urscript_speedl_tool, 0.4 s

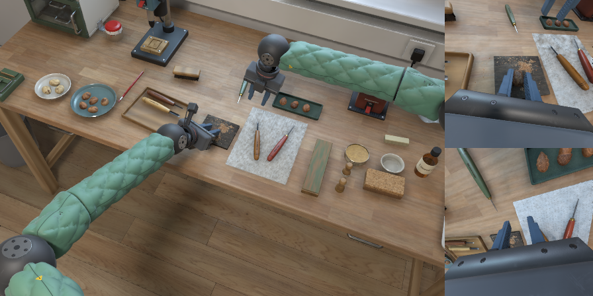R 130 993 916, -12 99 6, 89 14 -44, 35. L -11 1050 833, 54 57 62, 76 0 -65, 23. Camera 1075, 2 81 59, 100 -2 0

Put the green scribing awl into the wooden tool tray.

speedl(in_tool([0.168, -0.134, 0.037, 0.01, -0.05, -0.28]), a=5) # right
rq_move(173) # right
speedl(in_tool([-0.001, -0.002, -0.001, 0.00, 0.00, 0.00]), a=5) # left
rq_move(206) # left
